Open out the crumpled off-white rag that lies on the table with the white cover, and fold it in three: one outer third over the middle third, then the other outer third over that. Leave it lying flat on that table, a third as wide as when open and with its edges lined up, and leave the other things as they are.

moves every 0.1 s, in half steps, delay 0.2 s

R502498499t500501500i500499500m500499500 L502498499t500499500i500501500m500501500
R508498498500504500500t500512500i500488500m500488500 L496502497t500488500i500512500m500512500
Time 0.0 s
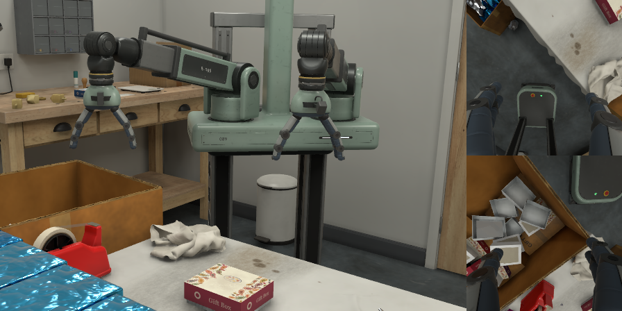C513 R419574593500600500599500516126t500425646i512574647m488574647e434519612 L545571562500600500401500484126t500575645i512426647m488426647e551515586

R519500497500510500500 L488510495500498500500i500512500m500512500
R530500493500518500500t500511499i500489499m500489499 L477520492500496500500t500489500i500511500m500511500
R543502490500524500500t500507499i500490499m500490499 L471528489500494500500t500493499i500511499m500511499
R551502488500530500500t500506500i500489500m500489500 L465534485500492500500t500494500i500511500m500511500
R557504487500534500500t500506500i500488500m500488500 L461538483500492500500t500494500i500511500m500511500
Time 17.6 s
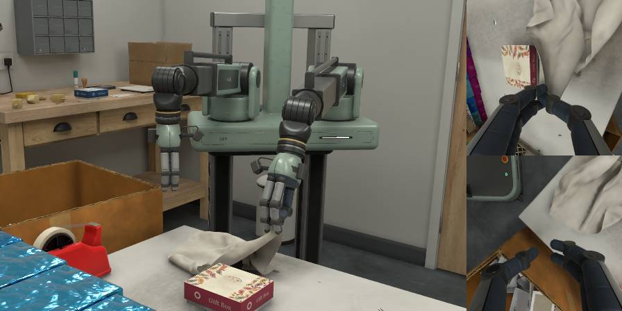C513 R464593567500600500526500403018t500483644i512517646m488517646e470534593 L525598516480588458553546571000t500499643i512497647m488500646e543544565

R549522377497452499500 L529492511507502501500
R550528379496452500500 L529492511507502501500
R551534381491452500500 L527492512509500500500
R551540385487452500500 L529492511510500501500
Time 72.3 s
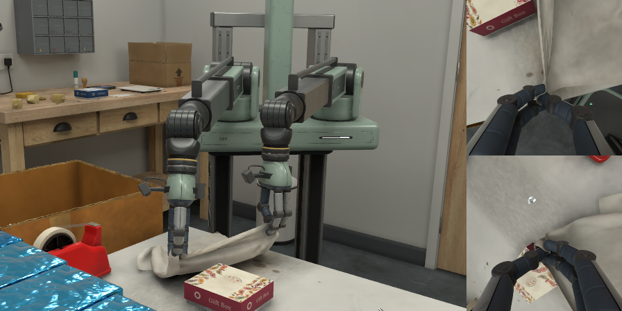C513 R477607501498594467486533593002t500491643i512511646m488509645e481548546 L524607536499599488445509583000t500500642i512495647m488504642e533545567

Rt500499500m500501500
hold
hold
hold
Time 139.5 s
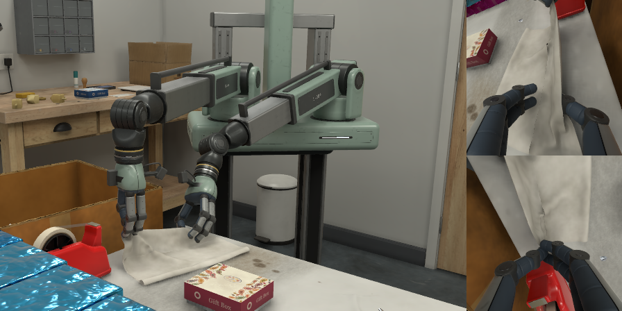C513 R448606527498600498558500418000t500497644i512502646m488504647e456545552 L478621558482572433424533556022t500521645i512482646m488481646e504570617

L513498520500490500500
Li500499500
hold
hold
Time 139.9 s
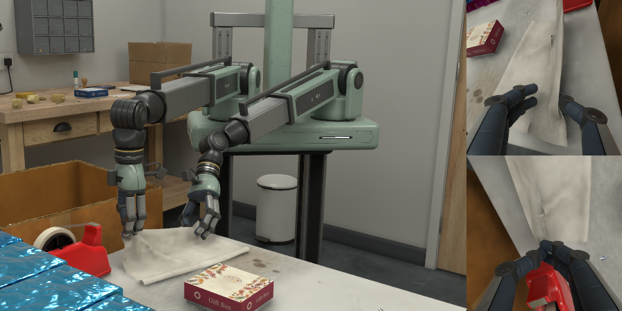C513 R448606527498600498558500418000t500497644i512502646m488504647e456545552 L481621562488572432420533550021t500520646i512482647m488482647e505570621

hold
hold
L508498511500498500500
L516496521
L522494531
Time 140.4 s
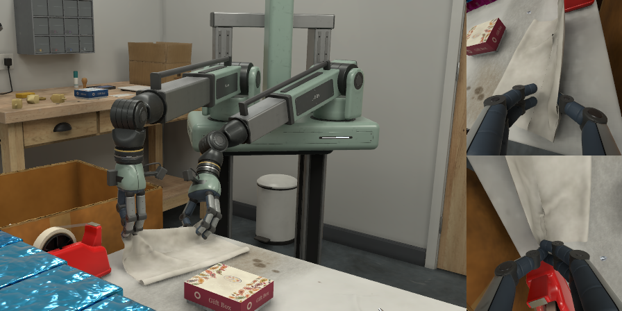C513 R448606527498600498558500418000t500497644i512502646m488504647e456545552 L481621562488572432420533549022t500520646i512481647m488482647e504570622

L522490536
L518488538
L515486535500502500500
L510488526
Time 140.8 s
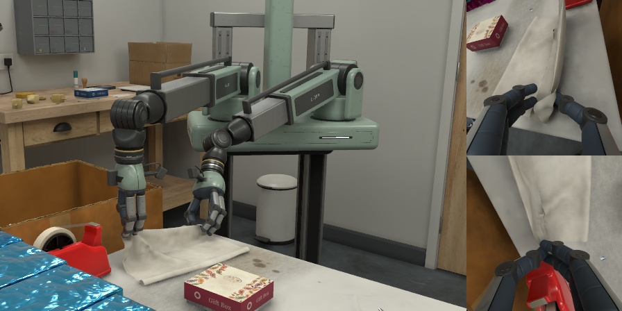C513 R448606527498600498558500418000t500497644i512502646m488504647e456545552 L484620567489572432419533549022t500520646i512481647m488482647e507569626

hold
hold
hold
hold
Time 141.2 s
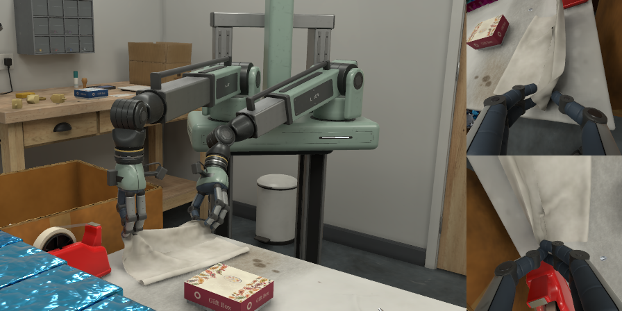C513 R448606527498600498558500418000t500497644i512502646m488504647e456545552 L485618571488572432420533549022t500520646i512481647m488482647e509568630

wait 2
L501502502t500497500i500503500m500503500
L500504504t500495500i500505500m500505500
L498508505t500495500i500505500m500505500
L498506505t500495500i500505500m500505500
L500506504t500495500i500505500m500505500
Lt500495500i500505500m500505500
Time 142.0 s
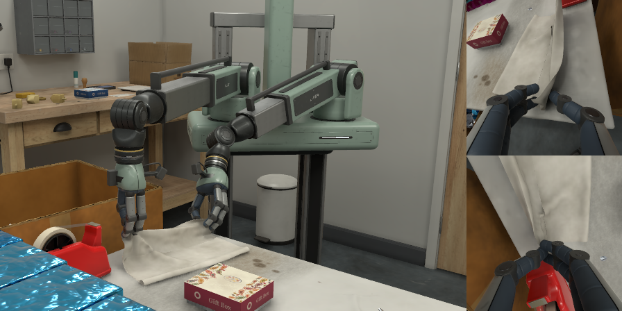C513 R448606527498600498558500418000t500497644i512502646m488504647e456545552 L485619572488572432420533549014t500516646i512485647m488485647e509568631

Lt500495500i500505500m500505500
Lt500495500i500505500m500506500
Lt500495500i500506500m500506500
Lt500495500i500506500m500506500
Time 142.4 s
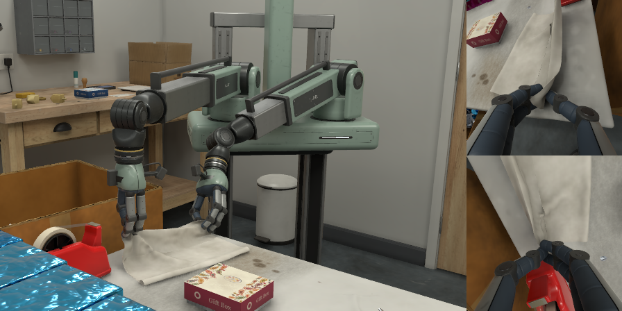C513 R448606527498600498558500418000t500497644i512502646m488504647e456545552 L485620572488572432420533549003t500510646i512490647m488491647e509569631

Lt500494500i500506500m500506500
Lt500497499i500503499m500503499
Lt500484492i500513494m500514494
Lt500471482i500524487m500524487
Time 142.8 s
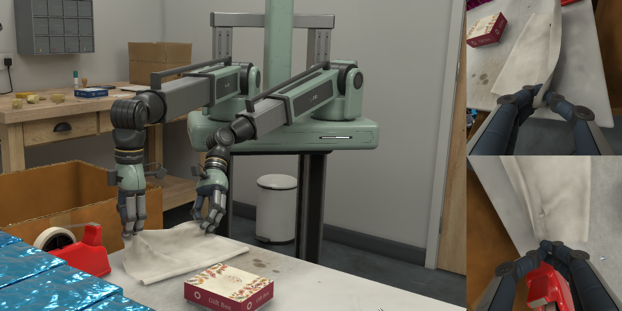C513 R448606527498600498558500418000t500497644i512502646m488504647e456545552 L485620572488572432420533549000t500507647i512494648m488495648e509569631

Lt500464475i500530482m500530482
Lm500528483
Lt500467476i500528483m500527483
hold
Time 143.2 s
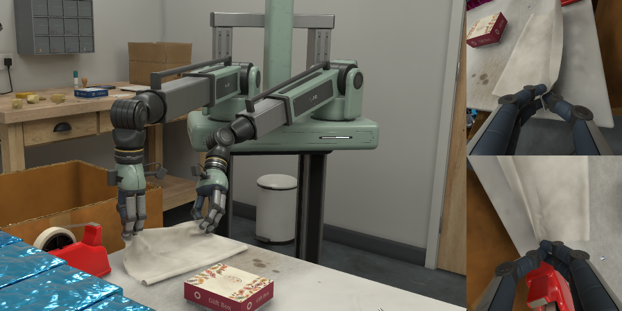C513 R448606527498600498558500418000t500497644i512502646m488504647e456545552 L485620572488572432420533549000t500504646i512496647m488498647e509569631

hold
R502496499 L502494499502502504500
L505488497505504509500
R503496496500498500500 L507484496507506512500
R504496495 L507482496506508515500
L507484496506510515500
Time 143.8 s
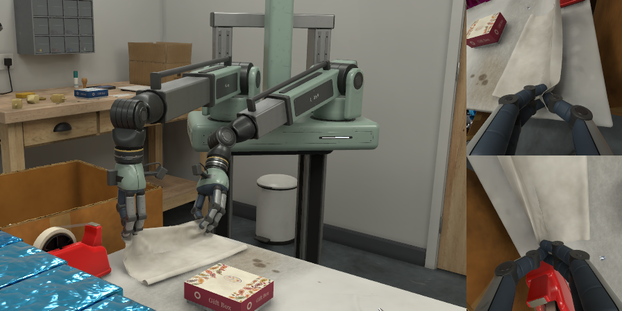C513 R448606527498600498558500418000t500497644i512502646m488504647e456544552 L485619572486573433420531551000t500504645i512496647m488498647e510569631

R505498497 L507482496506510515500
R505498497500498500500 L508482493508508514500
R504498495498498501500 L508482493508508514500
R505498493498496501500 L510480490509508513500
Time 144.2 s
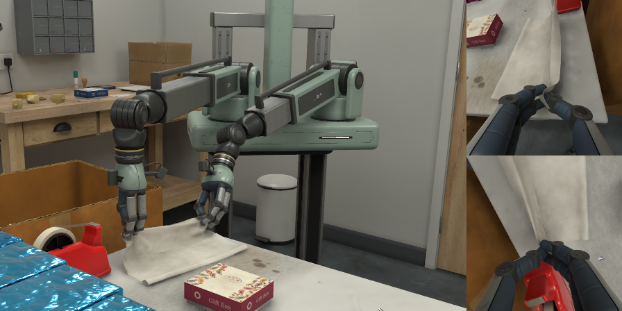C513 R449606526498600498559500419000t500497644i512502646m488504647e457544551 L486617571477574437420522556000t500503645i512496647m488498647e515566629

R509496491496496502500 L514478488509510513500
R513496486496496505500 L521476480512510509500
R516498484494494506500 L527476474513510507500
R521500480491494509500 L531480469514510504500
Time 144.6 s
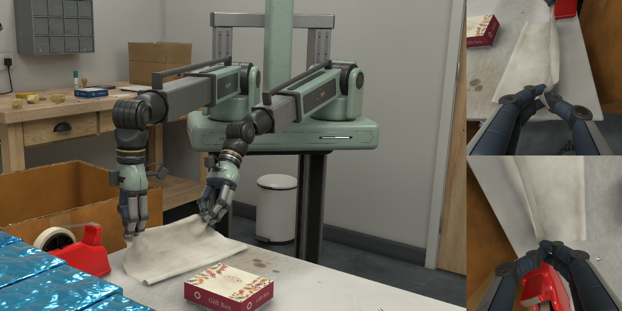C513 R450606525498600497560499420000t500497644i512502646m488504647e458544551 L487614570468575442422514560000t500503645i512496647m488498647e520563625

R525504475490494510500 L534486466514508504500
R531508469490496510500 L534494466515508506500
R533512468488496511500 L535500465515508506500
R533518468488496511500 L535508467514508504500
